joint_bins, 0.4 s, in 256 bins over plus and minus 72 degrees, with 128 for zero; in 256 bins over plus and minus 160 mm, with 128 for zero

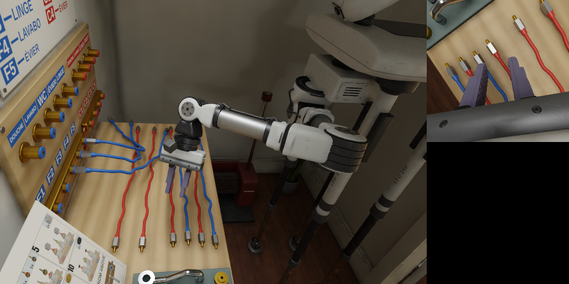R joints -79 106 87 115 -78 -92 -104, 694 243 150, 19 44 -88, 92 -40 1, 29. Torso joints 643. Camera 737 754 709, -19 -78 -60, -98 15 12

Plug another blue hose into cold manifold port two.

127 124 144 131 133 128 95 68 128
